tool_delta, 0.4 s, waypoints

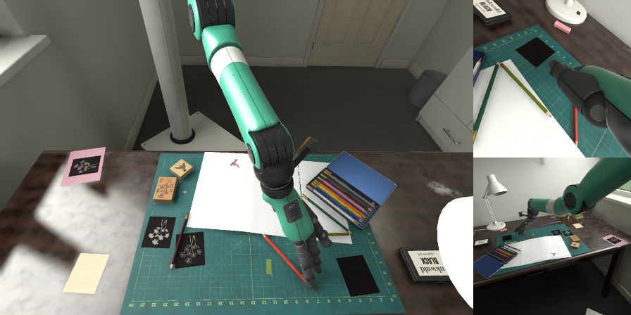R 146 559 249, 4 96 28, 39 25 -89, 32, tips 72 128 92, 37 171 128, 7 190 126. Camera 1341, 2 76 65, 100 -3 0

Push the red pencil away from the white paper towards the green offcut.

R503509499501500500501t500500500i501505494m500498502
